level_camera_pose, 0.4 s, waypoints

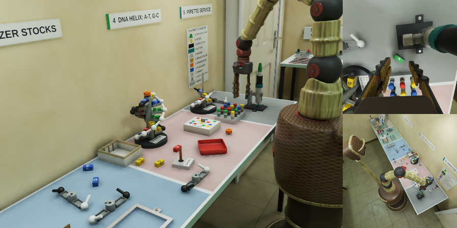R 358 513 1610, -3 100 -4, 79 0 -62, 49. Base. Camera 603, -2 35 94, 100 5 0
R590628652497600496579500438049 B500500500

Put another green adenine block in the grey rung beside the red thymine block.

R590634653493600498529500404049
